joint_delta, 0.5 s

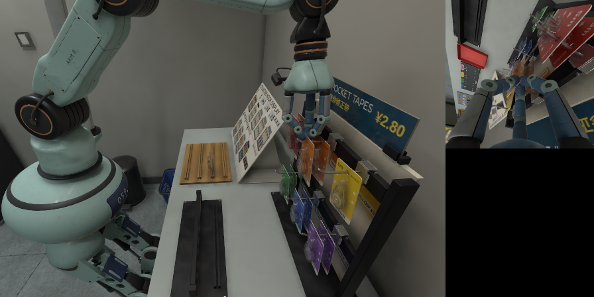R joints 11 33 61 -11 74 -6, 597 -162 308, 4 -21 -98, 100 -3 5, 0, tips 0 -8 146, 6 4 145, -5 4 146. Torso joints 287. Base. Camera 400 -563 530, 3 85 -53, 100 -5 -2

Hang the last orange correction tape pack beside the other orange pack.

R502490521506458506505t500514492i483490489m516490488 B500500500
